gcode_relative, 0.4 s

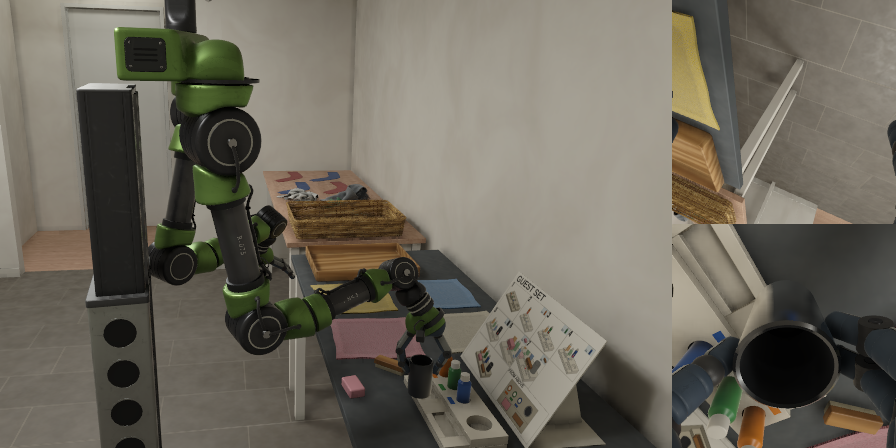R 538 -165 943, 0 0 -100, -88 47 1, 48, tips 0 -33 145, 12 32 146, -12 33 147. L 282 427 948, 33 35 -88, -94 6 -33, 126, tips 0 75 145, 12 -74 147, -12 -74 147. Base. Camera -13 -1257 1632, 28 92 -28, 96 -28 3

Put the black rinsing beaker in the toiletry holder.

T1 G91 G1 X56.8 Y-47.1 Z2.0 A0.0 B0.0 C0.0 S33.6
